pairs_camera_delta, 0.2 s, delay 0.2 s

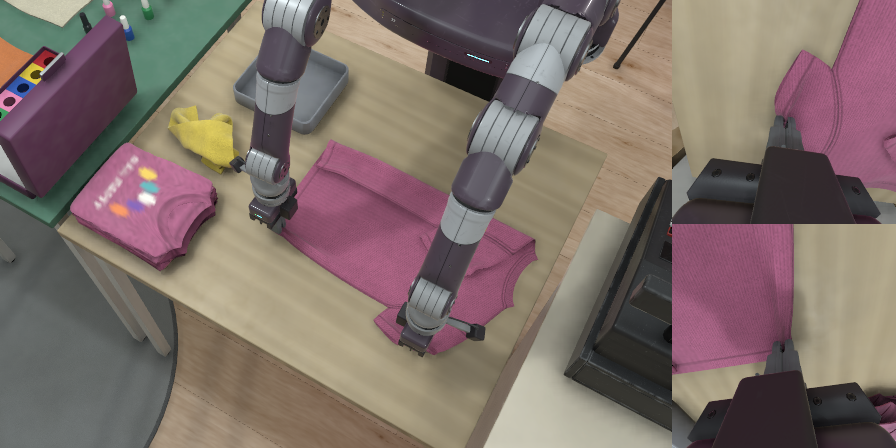R -119 0 1465, 0 48 88, -50 76 -42, 4. L 151 219 1345, 0 48 88, 50 -76 42, 4. Base. Camera 1300, 0 -48 -88

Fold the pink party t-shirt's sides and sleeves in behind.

R: position x=+2 y=-6 z=-3 rotation rx=-1.8 ry=-0.6 rz=+0.3 grip=-1 | L: position x=+5 y=-14 z=-10 rotation rx=-1.3 ry=-0.6 rz=+0.3 grip=+1 | base forward=+0 left=+0 turn_left=+0.0
